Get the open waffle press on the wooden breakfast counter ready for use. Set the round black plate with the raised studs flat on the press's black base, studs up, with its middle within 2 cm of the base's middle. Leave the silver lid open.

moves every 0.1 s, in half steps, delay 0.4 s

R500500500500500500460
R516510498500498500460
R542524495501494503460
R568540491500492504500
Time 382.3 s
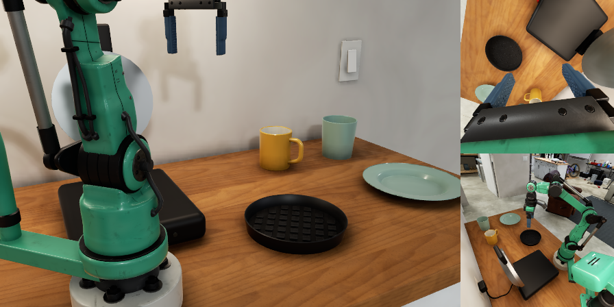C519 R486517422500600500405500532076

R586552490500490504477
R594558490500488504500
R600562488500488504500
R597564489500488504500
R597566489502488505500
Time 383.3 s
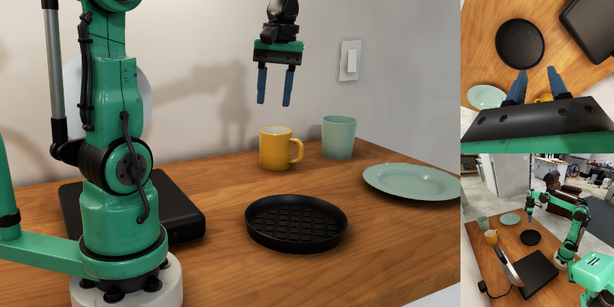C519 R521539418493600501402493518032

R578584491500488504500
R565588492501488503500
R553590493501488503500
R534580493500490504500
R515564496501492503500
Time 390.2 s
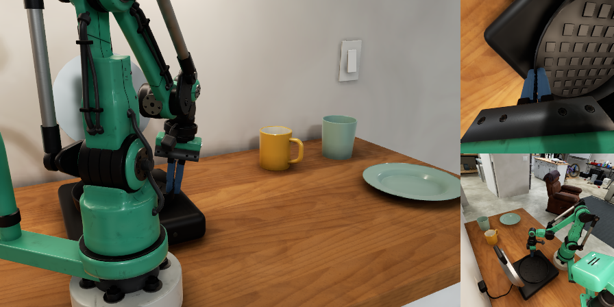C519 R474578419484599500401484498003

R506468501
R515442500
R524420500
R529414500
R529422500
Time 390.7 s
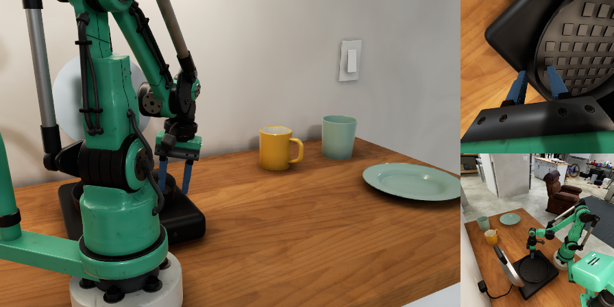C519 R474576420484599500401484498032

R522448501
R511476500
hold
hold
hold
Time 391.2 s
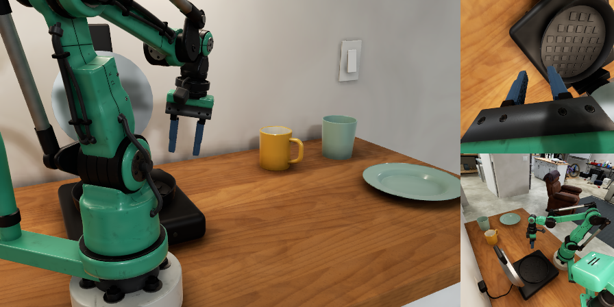C519 R480558420484599500401484498032

hold
hold
hold
hold
hold
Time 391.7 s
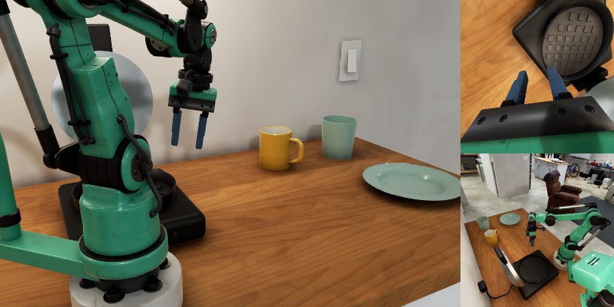C519 R481556420484599500401484498032

hold
hold
hold
hold
hold
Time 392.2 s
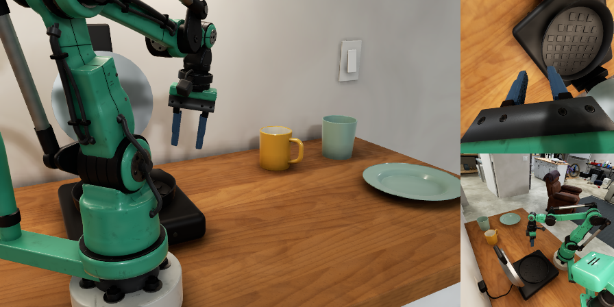C519 R481556420484599500401484498032

done
